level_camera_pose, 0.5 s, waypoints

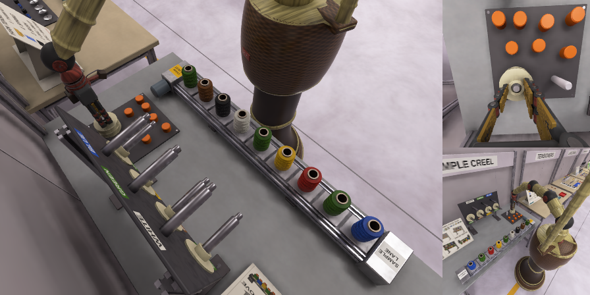R -461 747 572, 1 100 1, 66 0 -75, 36. Base. Camera 820, -2 86 50, 100 2 0
R385687393501600501566500425036 B500500500

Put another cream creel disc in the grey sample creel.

R385676393499600500566500425022
